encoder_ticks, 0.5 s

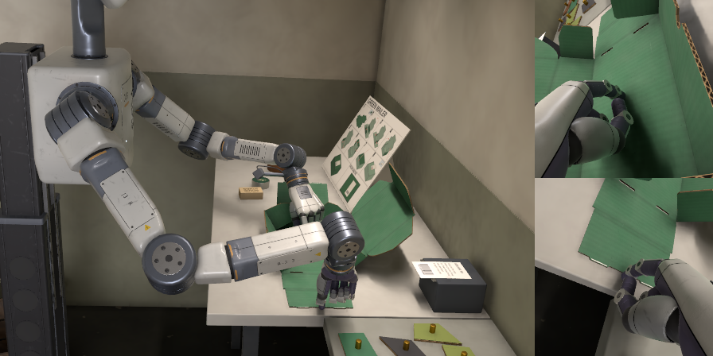R joints 39 35 -25 73 65 -92 -66, 575 -315 23, -4 -22 -98, 21 95 -22, 0, tips 32 78 94, 28 106 122, 5 40 64, -10 38 59, -22 38 54. L joints 41 31 -49 86 70 -60 -40, 571 89 8, 10 -4 -99, -30 95 -7, 0, tips 32 -78 94, 28 -110 121, 5 -40 64, -10 -38 59, -22 -38 55. Torso joints 694. Base. Camera 349 -1442 745, 7 93 -35, 100 -6 5
2497,2446,1769,2879,2791,1006,1297,0,32,78,94,28,106,122,5,40,64,-10,38,59,-22,38,54,2513,2398,1491,3032,2843,1365,1588,0,32,-78,94,28,-110,121,5,-40,64,-10,-38,59,-22,-38,55,694,0,0,2048

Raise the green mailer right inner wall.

2433,2432,1884,2767,2957,1061,1123,0,32,78,94,30,113,121,5,40,64,-10,38,58,-22,38,55,2519,2392,1482,3020,2832,1357,1591,0,32,-78,95,27,-100,125,5,-39,64,-10,-38,60,-22,-38,55,693,0,0,2048
